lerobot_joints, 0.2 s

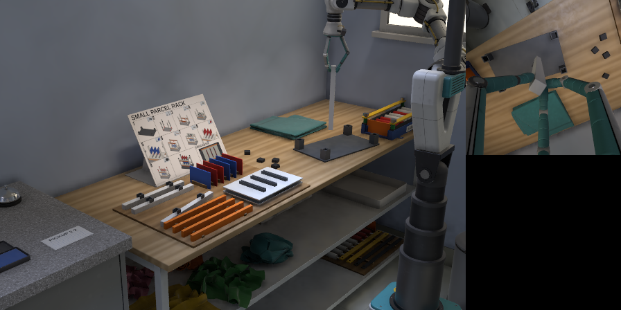R joints 131 45 -114 95 118 -93 15, 582 -268 378, 0 2 -100, 87 50 1, 10, tips 0 -22 198, 3 4 197, -6 4 197. Torso joints 369. Base. Camera -694 1920 945, 60 -72 -36, -77 -64 0
{"j1.pos": 131.5, "j2.pos": 44.8, "j3.pos": -113.9, "j4.pos": 95.0, "j5.pos": 118.2, "j6.pos": -93.0, "j7.pos": 15.3, "grip.pos": 6, "thumb_x.pos": 0.0, "thumb_y.pos": -22.1, "thumb_z.pos": 198.3, "index_x.pos": 2.7, "index_y.pos": 4.3, "index_z.pos": 196.7, "middle_x.pos": -6.1, "middle_y.pos": 4.0, "middle_z.pos": 197.1, "t1.pos": 369.1, "forward.pos": 0.0, "left.pos": 0.0, "turn_left.pos": 0.0}

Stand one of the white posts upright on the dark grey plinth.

{"j1.pos": 130.0, "j2.pos": 46.5, "j3.pos": -112.2, "j4.pos": 93.2, "j5.pos": 116.6, "j6.pos": -95.3, "j7.pos": 1.0, "grip.pos": 17, "thumb_x.pos": 0.0, "thumb_y.pos": 17.7, "thumb_z.pos": 181.4, "index_x.pos": -6.3, "index_y.pos": -21.8, "index_z.pos": 187.3, "middle_x.pos": 7.5, "middle_y.pos": -22.9, "middle_z.pos": 184.5, "t1.pos": 369.1, "forward.pos": 0.0, "left.pos": -0.1, "turn_left.pos": 0.0}
